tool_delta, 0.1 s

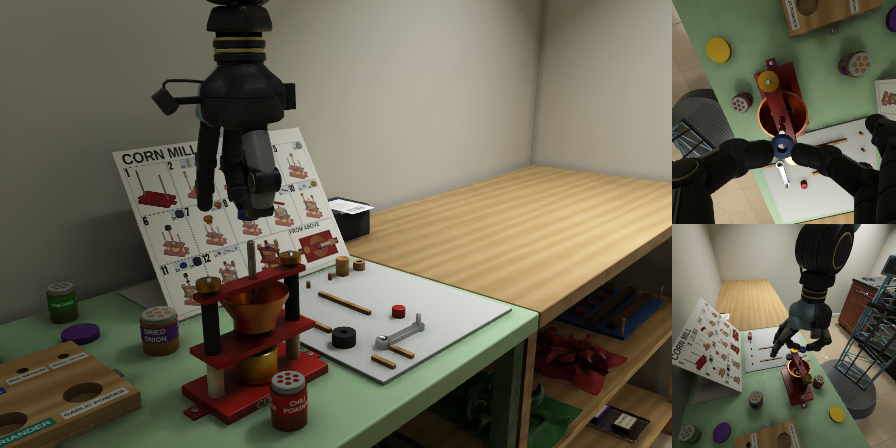R -110 193 723, 0 100 0, -44 0 90, 16, tips 0 -22 158, 30 95 176, 0 17 160, -30 95 176. Camera 431, 0 28 96, 100 1 0

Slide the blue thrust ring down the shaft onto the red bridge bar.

R500500504500500500485t500508496i500501500m500489494r500500500
